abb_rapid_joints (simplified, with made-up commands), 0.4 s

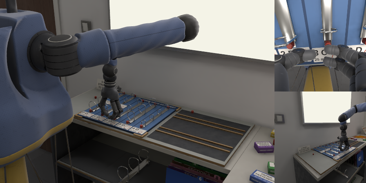R joints 97 29 -115 129 -69 -5 -74, 513 -78 820, -7 1 -100, -14 -99 0, 15, tips 0 -20 159, 15 17 158, -15 17 159. Torso joints 685. Base. Camera -735 -1113 1599, 77 52 -36, 56 -83 -1
MoveAbsJ [96.6,28.6,-114.8,128.8,-68.6,-5.1,-74.3], v10, fine, tool0;
g_MoveTo 14.7;
Set_thumb [0.0,-20.0,158.6];
Set_index [15.2,17.2,157.9];
Set_middle [-15.2,17.2,159.5];
Set_torso [684.6];
Set_base [0.0,0.0,0.0];

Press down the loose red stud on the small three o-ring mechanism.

MoveAbsJ [95.4,28.6,-115.3,128.1,-68.1,-6.1,-75.1], v20, fine, tool0;
g_MoveTo 15.8;
Set_thumb [0.0,-20.5,159.1];
Set_index [15.2,18.7,161.6];
Set_middle [-15.2,16.7,159.2];
Set_torso [683.8];
